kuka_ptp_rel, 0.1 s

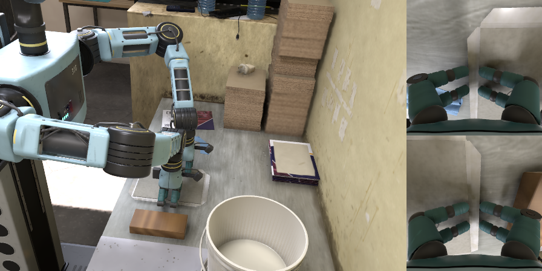R joints 90 8 -118 95 -92 68 -2, 386 -3 755, 0 -10 -99, 0 -99 10, 14, tips 19 -15 108, 19 16 109, -19 15 109, -19 -15 107. L joints 94 37 -124 109 -100 65 -16, 406 163 754, 1 10 -99, -1 -99 -10, 13, tips 19 14 107, 19 -15 109, -19 -15 109, -19 14 107. Torso joints 640. Base. Camera 517 -799 1528, -5 84 -54, 99 10 6

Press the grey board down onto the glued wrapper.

R: PTP_REL {A1 0.04, A2 0.04, A3 0.00, A4 0.10, A5 -0.02, A6 0.00, A7 0.06}
R: GRIP(15.4)
L: PTP_REL {A1 0.43, A2 1.69, A3 0.50, A4 0.74, A5 0.88, A6 -0.68, A7 -1.44}
L: GRIP(15.9)
L: SET_thumb({thumb_x 0.0, thumb_y 1.1, thumb_z 1.0})
L: SET_ring({ring_x 0.0, ring_y 1.2, ring_z 0.5})
